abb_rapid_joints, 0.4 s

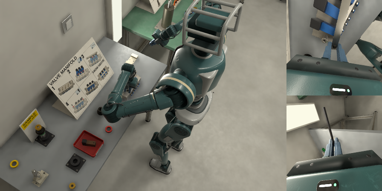R joints 64 77 -96 131 -151 54 -18, 412 -287 121, 57 4 -82, -82 -5 -58, 5. L joints 62 37 -87 114 -116 87 0, 363 115 84, -1 1 -100, -97 -23 0, 18. Torso joints 483. Base. Camera -90 896 1419, 22 -50 -84, -87 -49 7
T_ROB_R: MoveAbsJ [64.5,76.9,-96.3,130.6,-150.9,54.0,-18.2], vmax, fine, tool0;
T_ROB_R: g_MoveTo 4.5;
T_ROB_L: MoveAbsJ [62.5,37.1,-87.2,114.2,-115.5,87.1,0.3], vmax, fine, tool0;
T_ROB_L: g_MoveTo 17.9;
Set_torso [483.2];
Set_base [0.0,0.0,0.0];

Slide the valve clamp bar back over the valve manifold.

T_ROB_R: MoveAbsJ [64.4,76.9,-96.3,130.6,-151.0,54.0,-18.2], vmax, fine, tool0;
T_ROB_R: g_MoveTo 0.0;
T_ROB_L: MoveAbsJ [63.2,36.7,-87.6,110.7,-114.9,85.5,-8.0], vmax, fine, tool0;
T_ROB_L: g_MoveTo 32.9;
